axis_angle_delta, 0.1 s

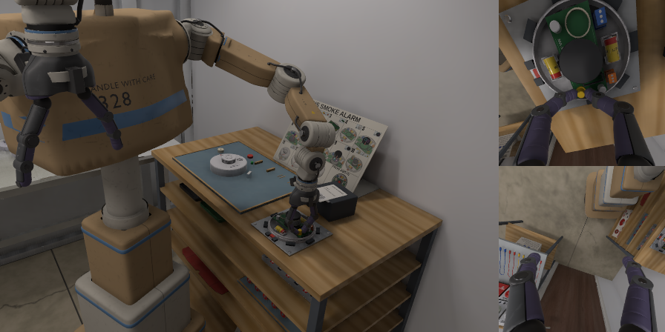R 291 -289 464, 0 0 -100, 0 100 0, 126, tips 0 -74 146, 0 74 147. L 412 301 39, 0 0 -100, 57 82 0, 9, tips 0 12 146, 0 -14 146. Base. Camera 761 -565 707, -47 76 -45, 83 55 5

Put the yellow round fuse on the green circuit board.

right position: 0.0 0.0 0.0; index: 0.0 0.0 0.0
left position: 0.0 0.0 0.0; gripper: 1.5; thumb: 0.0 0.2 0.0; index: 0.0 -0.2 0.0
